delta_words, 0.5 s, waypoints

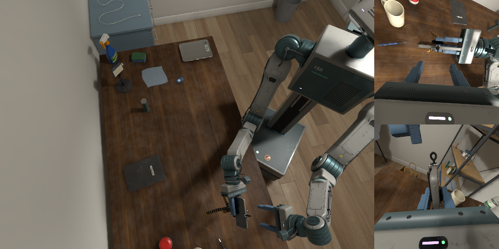R 206 1037 55, 10 36 -93, -82 -50 -28, 24. L 296 967 34, -58 78 23, -10 -35 93, 62. Camera 1264, -1 91 41, 100 1 0

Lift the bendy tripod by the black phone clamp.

R up 1 tipaway 0 close 24 L left 60 down 58 away 16 cw 1 tipright 1 close 3
